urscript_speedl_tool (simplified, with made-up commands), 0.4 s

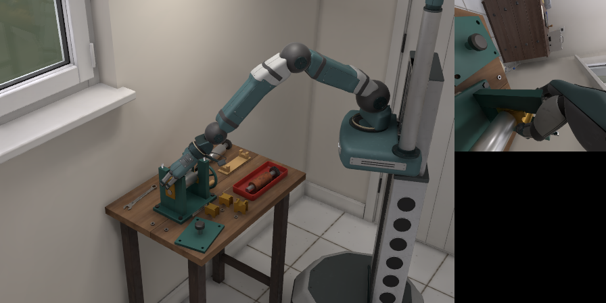R -189 1132 1664, -46 81 36, -61 0 -79, 35, tips 16 21 124, 24 71 126, 7 71 125. Base. Camera 1266, 0 52 85, 100 0 0

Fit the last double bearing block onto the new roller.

speedl(in_tool([-0.008, 0.000, -0.011, 0.00, 0.00, 0.00]), a=5)
rq_move(144)
set_thumb([-0.003, 0.007, 0.000])
set_index([0.000, -0.005, 0.000])
set_middle([0.000, 0.000, 0.000])
set_base([0.000, 0.000, 0.000])
